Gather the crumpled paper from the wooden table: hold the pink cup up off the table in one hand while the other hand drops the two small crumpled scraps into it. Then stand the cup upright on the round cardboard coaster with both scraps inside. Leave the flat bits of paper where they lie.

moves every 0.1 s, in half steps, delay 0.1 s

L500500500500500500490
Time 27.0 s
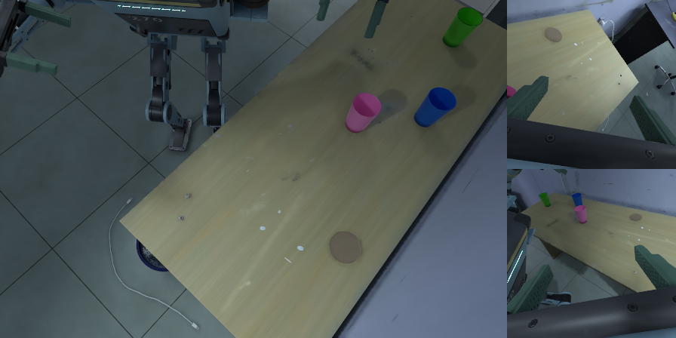C567 R415629365590543498499496400110e336672390 L554635385474562426406467505110e581648487

L506506501
L511516502499502498500
L523534506497502495500
L540554510495502492500
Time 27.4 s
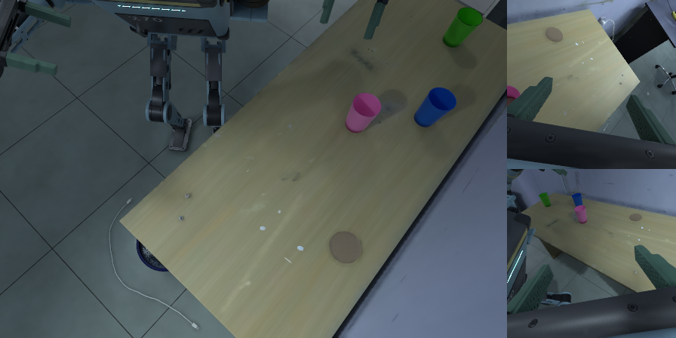C567 R415629365590543498499496400110e336672390 L556638386474562426405468507100e580649488

L551570512493504490500
L556582514492506488500
L558588512491504487500
L556590514491504487500
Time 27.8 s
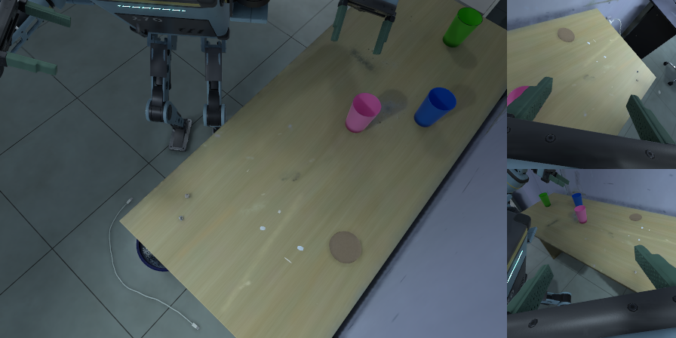C567 R415629365590543498499496400110e336672390 L566651388476560424404475511100e575659497

Re500500500 L555590515494504487500e471554526
L556590514493504485500e473558517
L553590511493506485500
L551592512493506485500
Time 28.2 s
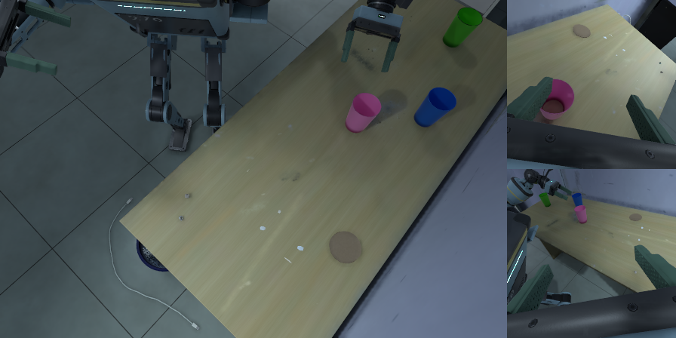C567 R415629365590543498499496400110e336672390 L580674391479557421402487516100e568672503

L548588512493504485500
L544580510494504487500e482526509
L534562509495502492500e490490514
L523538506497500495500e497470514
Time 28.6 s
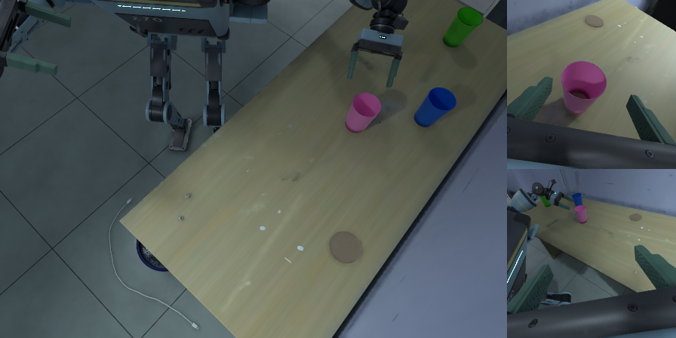C567 R415629365590543498499496400110e336672390 L589693393481555419402497521100e564680505

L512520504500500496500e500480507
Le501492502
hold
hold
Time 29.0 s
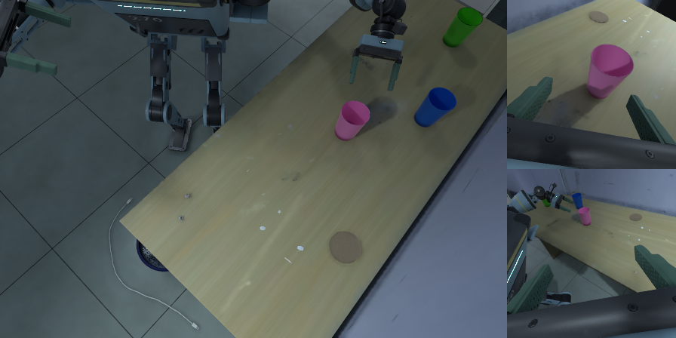C567 R415629365590543498499496400110e336672390 L592697394482555418402500522100e563676507

hold
hold
L495504492500502500500
L488512482500506500497
L480520470500510500500
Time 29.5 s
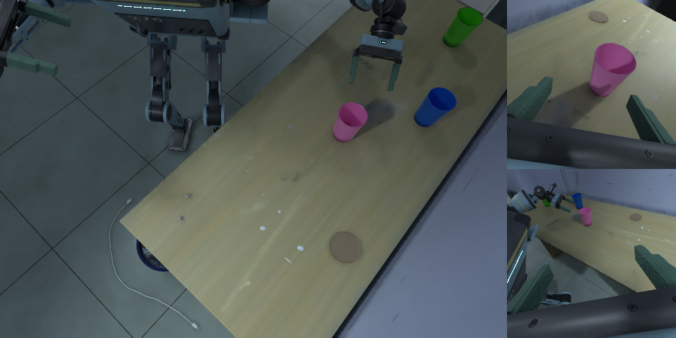C567 R415629366590543498499496400110e336672390 L591697394482555418402500522100e564676507

L475528461500512500497
L471532455500514500500
L470532453500514500497
L470532453500514500500e526516462
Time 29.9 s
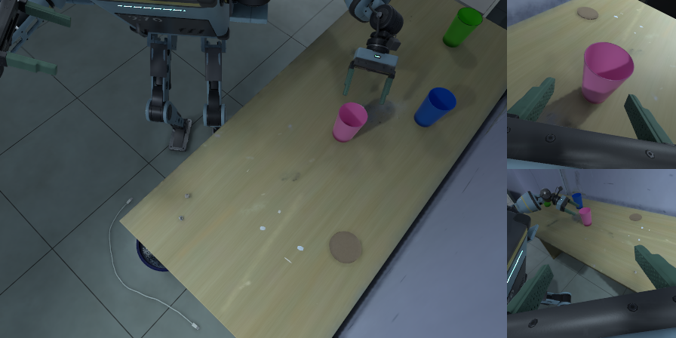C567 R415629366590543498499496400110e336672390 L586703385474555420405500531094e569677501

L471532455498514501497
L469530456498514501500
L470528457500514500497
L478522466500512500500
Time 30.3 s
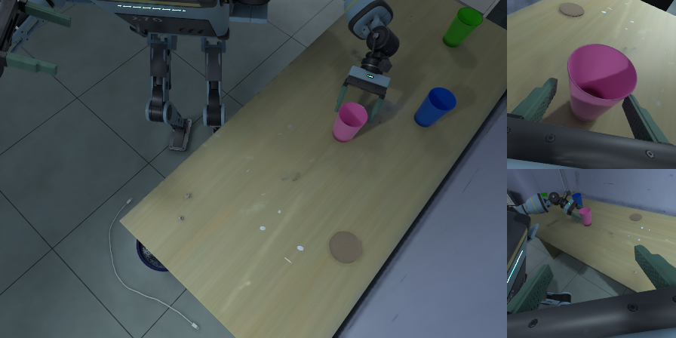C567 R415629365590543498499496400110e336672390 L579710375465554423409500541088e574680492

L487516480500506500497e515492479
L495508492
L497502499500502500497
hold
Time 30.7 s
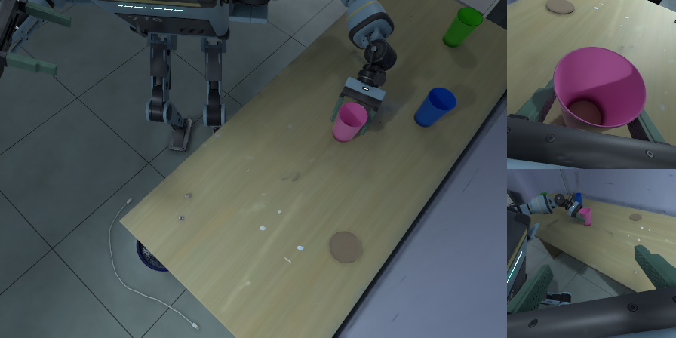C567 R415629365590543498499496400110e336672390 L576713370461554425411500546082e578679487

L500500500500500500497
hold
L500500500500500500497
hold
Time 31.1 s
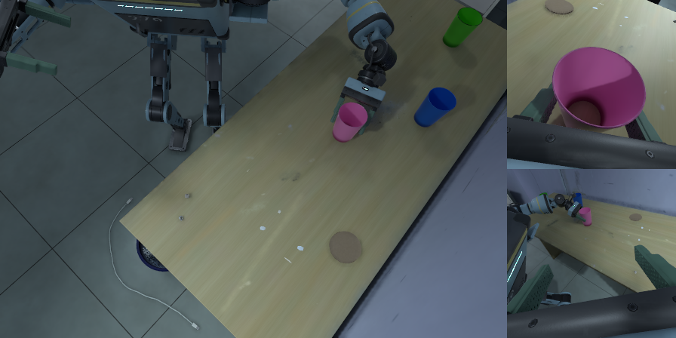C567 R415629365590543498499496400110e336672390 L575714370461554426412500547076e578679487

L500500500500500500497
hold
hold
hold
R507510493501504502460 L496490498500502500500
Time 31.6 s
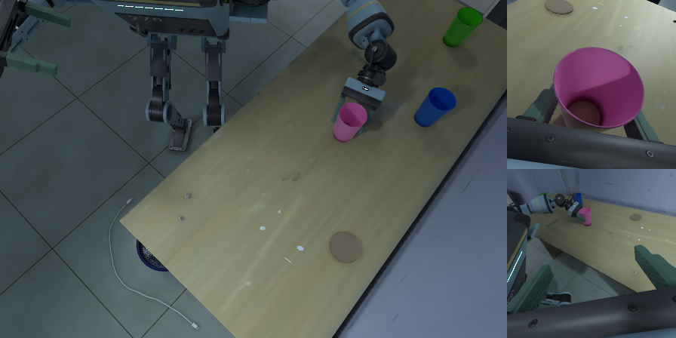C567 R415629365590543498499496400110e336672390 L575713370460554426412500547072e578680487

R516522485503508505460 L491476497500506500500
R530540473505514508460 L481456493500512500500
R543556463509522513460 L470442491500516500500
R552570455509526518463 L451446484500520500500e518486472
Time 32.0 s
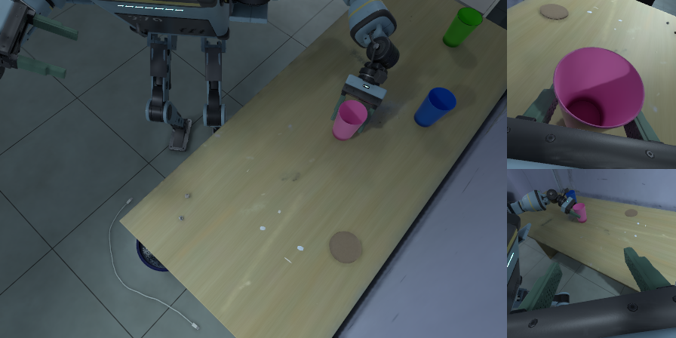C567 R419634362588546493493498400077e337673390 L573708369457554428414500551072e579678485

R556576450509528518500 L434460476500524500500e520492461
R556580447509530518500 L417476468500526500500e523490452
R556580447510530520500 L408492464500526500500e525484443
R557578449510532520500 L403498465500526500500e525482439
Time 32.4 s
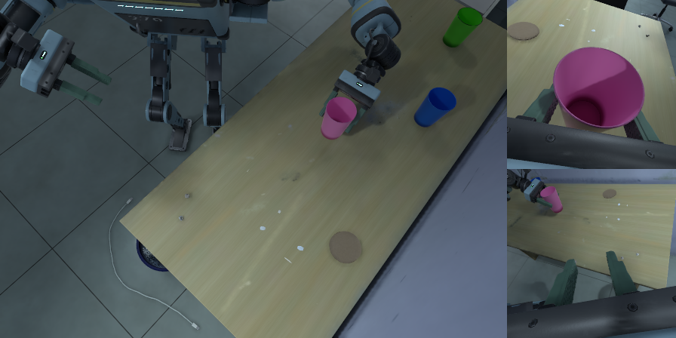C567 R431650352579559480473503404040e342674387 L559699364446554436424500565072e583675477

R557578449511532517500 L406500465500524500500e522482431
R556580450511530517500 L405500464500524500500e522470424
R555580448510530520500 L405500464500524500500e520454413
R555578448510532520500 L406500465500524500500
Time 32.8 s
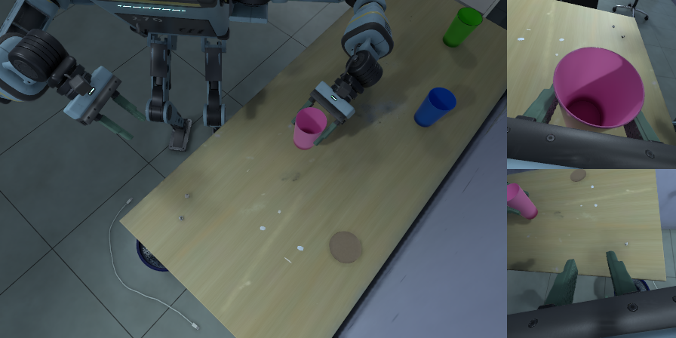C567 R443668341564571469451506413040e352675382 L538699356435555448438500578072e589669462

R552576452510532520500 L408500464500524500500
R545572459510530520500 L405500464500524500500
R535566466509530518500 L408502464500524500500
R529568472507526515500 L408500464500524500500
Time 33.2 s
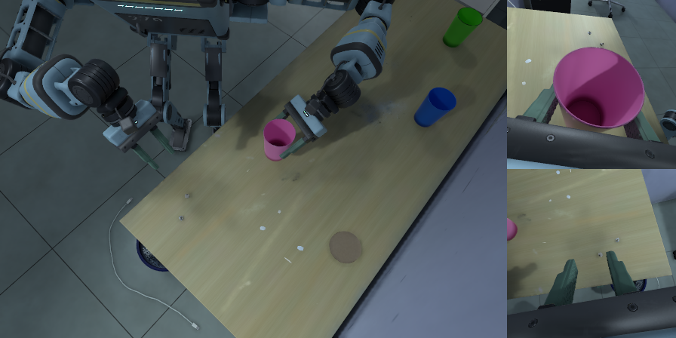C567 R454685330544582463432503427040e367674378 L517699348426555461454500589072e590660440

R529576474507518510500 L409500466500524500500
R526588478503510505500 L417500468498522501500
R522596483 L430500473498518501500e470480420
R514596489500500500500 L452500481500512500500e474482445
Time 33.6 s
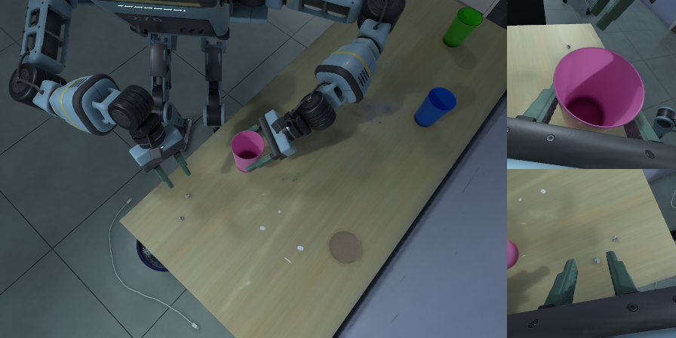C567 R461702325532586461422500437040e377677377 L497699341420555476471500596072e585653417

R507586493 L471498488500506500500
R503562498 L487498494500504500500
R500536500
R498516501
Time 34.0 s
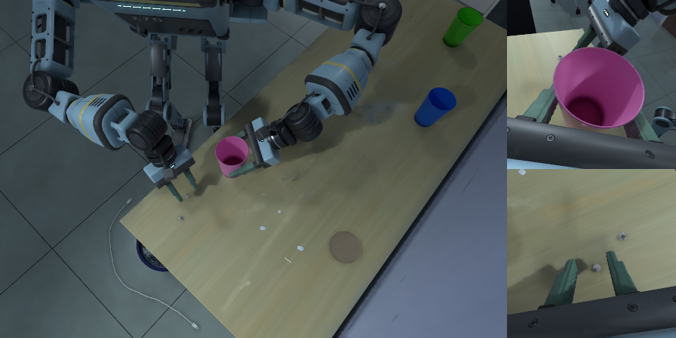C567 R463720323531587461422500437040e379686380 L489699338418555481477499597072e581651408

hold
hold
hold
R500502500
R498506501
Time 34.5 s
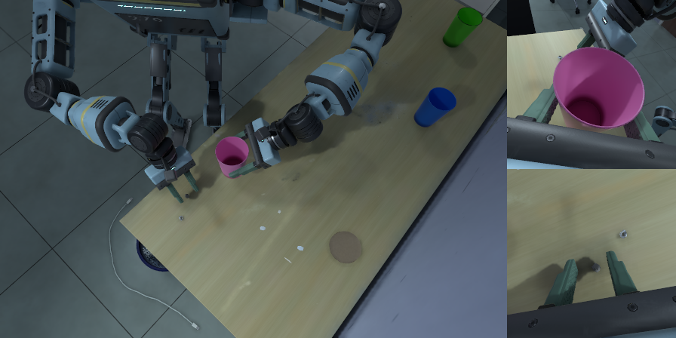C567 R463722323532587461422500437040e378687380 L489699338418555481477500597072e581651409

R496510500
R496510500500502500500
R498510501
R500510500
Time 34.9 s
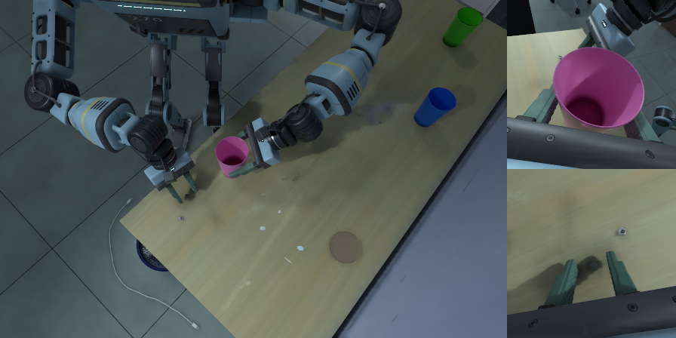C567 R462724323531587461422500438040e378688381 L489699338418555481477500597072e581651409

R500510500
R500510500
R500510500
R500510500
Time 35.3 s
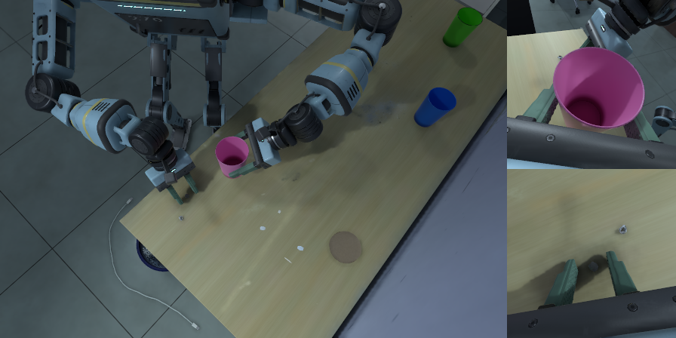C567 R462726323531587461422500438040e378689381 L489699338418555481477500597072e581651409

R500512500
R500512500
R500500500
hold
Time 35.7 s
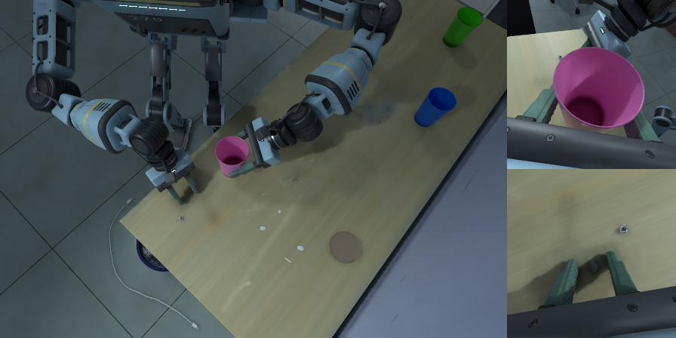C567 R462727323531586460422500438040e378690382 L489699338418555481477500597072e581651409

hold
hold
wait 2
R500500500500500500460
hold
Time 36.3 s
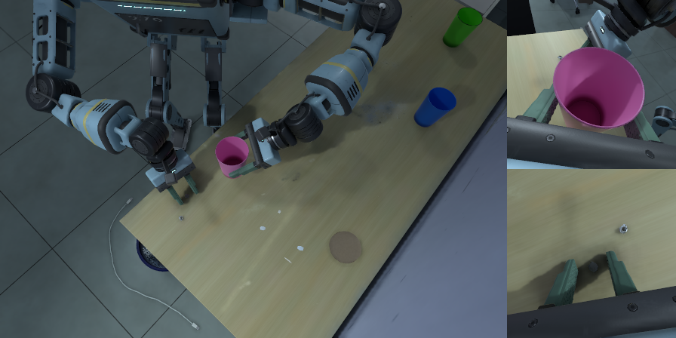C567 R462727323531587461422500438040e378689381 L489699338418555481477500597072e581651409

hold
hold
hold
hold
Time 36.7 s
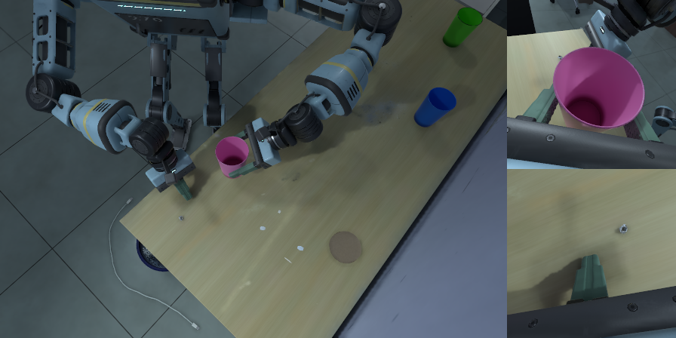C567 R462727323531587461422500438000e378689381 L489699338418555481477500597072e581651409

hold
hold
hold
hold
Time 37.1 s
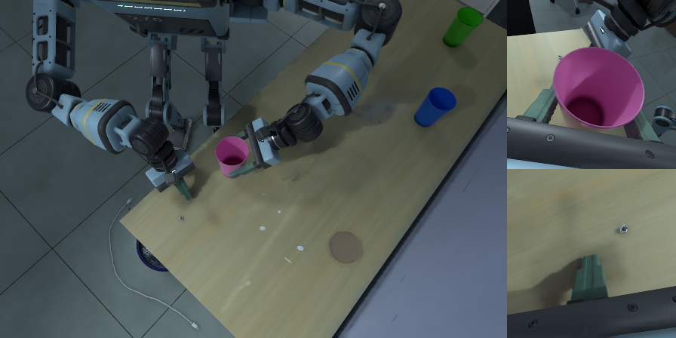C567 R462727323531587461422500438000e378689381 L489699338418555481477500597072e581651409

hold
hold
hold
hold
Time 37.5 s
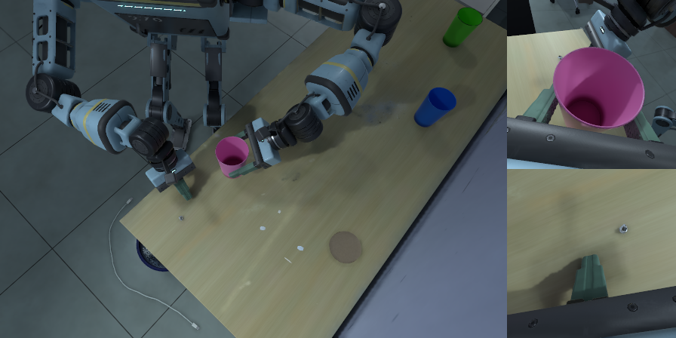C567 R462727323531587461422500438000e378689381 L489699338418555481477500597072e581651409

hold
hold
hold
hold
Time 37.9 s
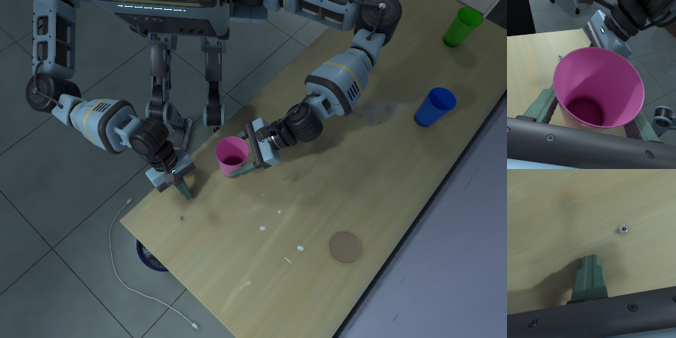C567 R462727323531587461422500438000e378689381 L489699338418555481477500597072e581651409

hold
R500498500
R500494500
R500486500
R501478502
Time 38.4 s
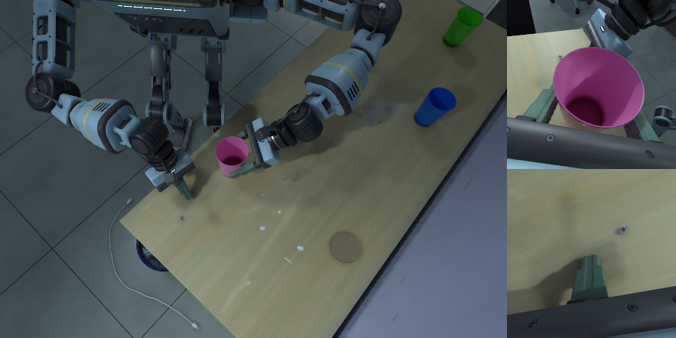C567 R462726323531587461422500438000e378689381 L489699338418555481477500597072e581651409

R501476502
R500480500
R499488498
hold
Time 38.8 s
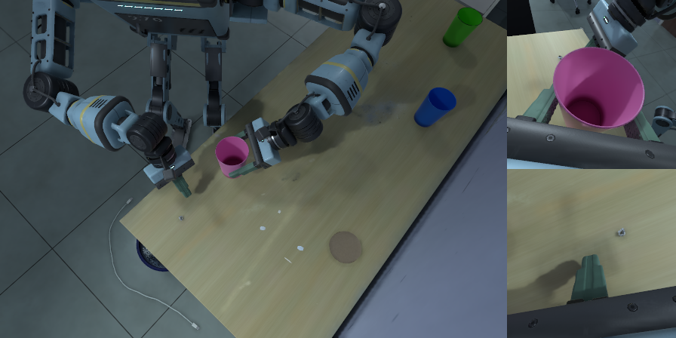C567 R462721324531586461422500438000e378687381 L489699338418555481477500597072e581651409

hold
hold
R501488502500498500500
R504472502500496500500
R507446503499492498500
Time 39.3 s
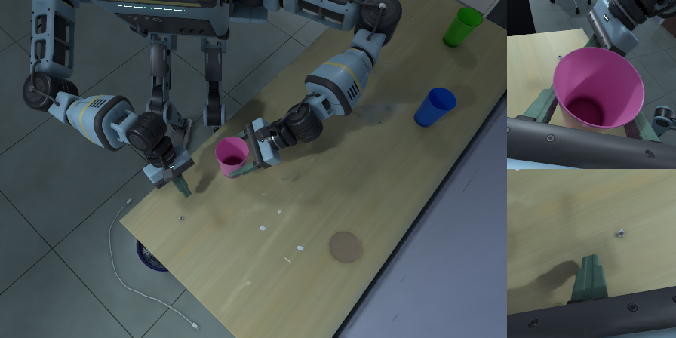C567 R462720324531587461422500437000e378686380 L489699338418555481477500597072e581651409

R510424505499490498500
R512406507499488498500
R514398507499486498500
R521394510499484498500
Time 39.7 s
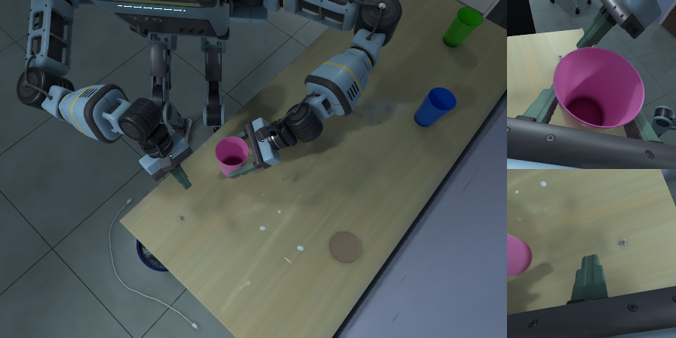C567 R464705325535586463427500432000e378679378 L489699338418555481477500597072e581651409

R531402515499484498500
R552418526499482498500
R572440534499482498500
R589468542499484498500
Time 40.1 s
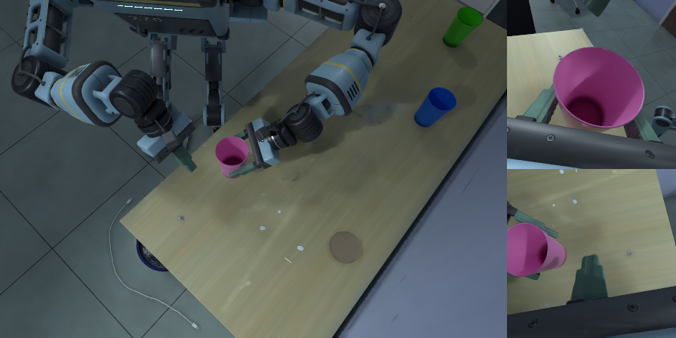C567 R469686327540585466434501425000e385667375 L489699338418555481477500597072e581651409

R593494545498486497500
R579522537499490498500
R557542525499492498500
R530542514
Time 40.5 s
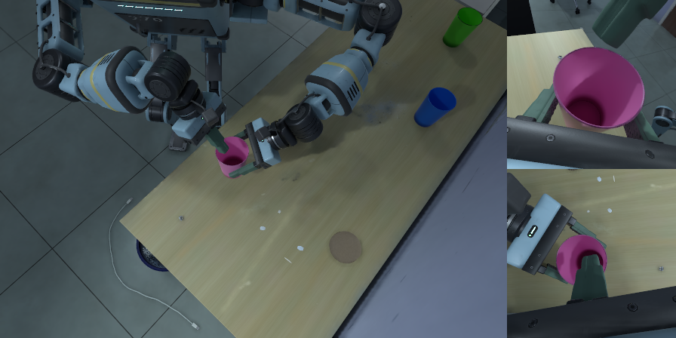C567 R490681337545584471444501417000e398664377 L489699338418555481477500597072e581651409

R509532503500498500525
R501518502500500500500
hold
hold
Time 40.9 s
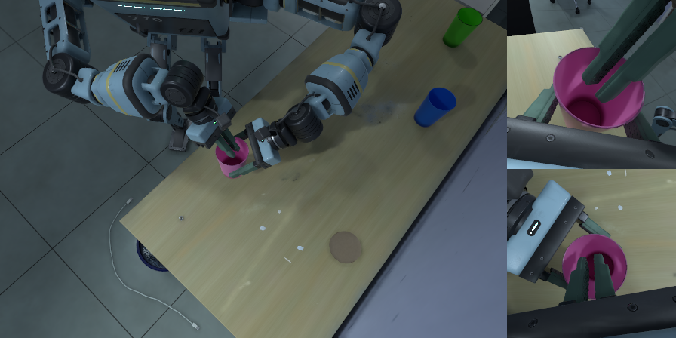C567 R494689339546584471446501416017e400668377 L489699338418555481477500597072e581651409

hold
hold
R500488500
R496474498
R480460484500504500500
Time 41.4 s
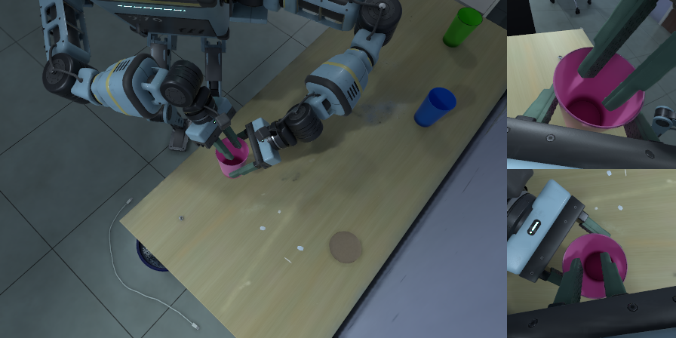C567 R494688339546584471446501416025e400667377 L489699338418555481477500597072e581651409

R461454466500506500507
R440470448500510500500
R424488435501514502500
R418502429501514502500
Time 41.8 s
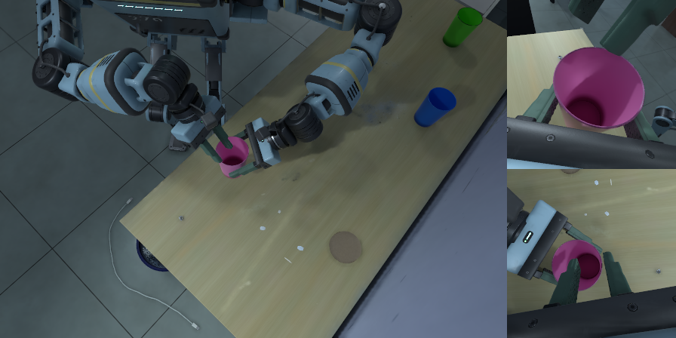C567 R486680332545584469442500418032e396662376 L489699338418555481477500597072e581651409

R419510431501516502500
R425534436501518502500
R436558446500518500500
R454580458500518500500
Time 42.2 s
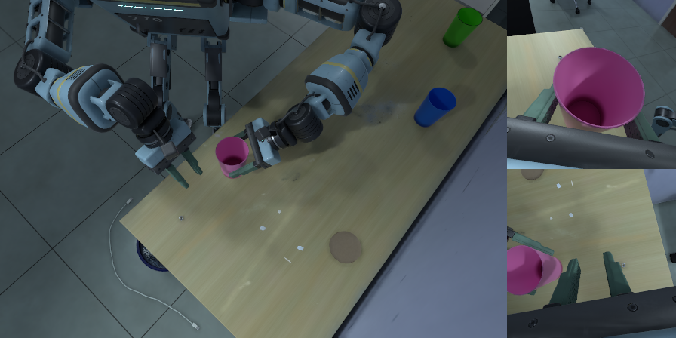C567 R471681319540585465434501425032e387663375 L489699338418555481477500597072e581651409

R470594472501516502500e487554509
R482602483501516502500
R484604486501514502500
R486596490501512502500
